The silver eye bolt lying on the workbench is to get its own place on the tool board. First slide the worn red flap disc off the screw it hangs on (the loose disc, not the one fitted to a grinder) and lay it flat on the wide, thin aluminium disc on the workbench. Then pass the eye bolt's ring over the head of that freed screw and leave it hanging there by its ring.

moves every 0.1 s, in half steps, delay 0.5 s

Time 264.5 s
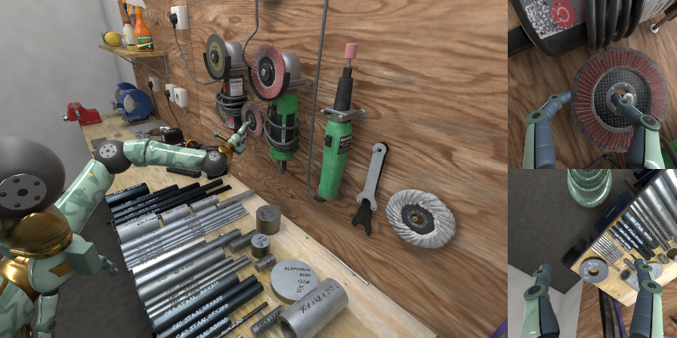C530 R452572293500600500516500599083t500450596i500549597e411559255 L495572433551475582523412459039t500524596i500475597e410575393

L452498467503498512500e464480498
L446500452503500521500e455470492
L446506439502502530500
L469518426501506546500e471474484
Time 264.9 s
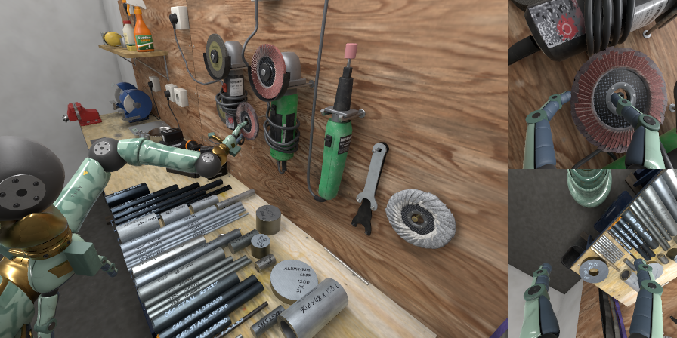C530 R452572292500600500516500599083t500450596i500549597e411559254 L491572431552475582523412458039t500524596i500475597e406574394

L497528420498510558500e495482485
L516532418496516565500e512494492
L523534420497522567500e523504496
L527536422498526564500e530506498
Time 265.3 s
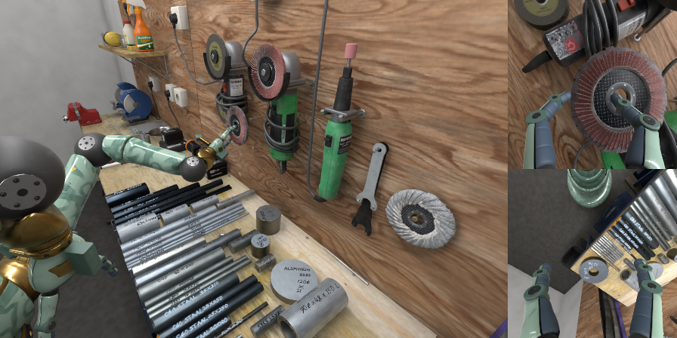C530 R452572292500600500516500599083t500450596i500549597e411559254 L482573423553478582532416457039t500524596i500475597e397570394

L527538424499530562500e535502491
L530540425500534559500e541502488
L533544428499538557500e546506486
L539548434499542555500e549506482
